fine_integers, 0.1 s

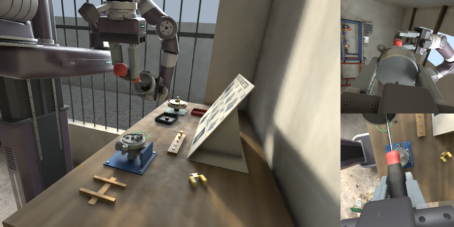R 328 -104 272, -1 21 -98, 100 2 0, 33. L 313 50 218, 1 -95 31, 1 31 95, 70. Base. Camera 558 -514 325, -24 92 -32, 96 28 9
32806,-10379,27223,-20875,-21228,-2236,3283,31292,5037,21841,12565,136,-2,7013,0,0,0

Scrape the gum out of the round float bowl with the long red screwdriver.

29954,-10449,27269,-20922,-21205,-2351,0,30977,4902,21988,12555,98,0,6013,4,2,1
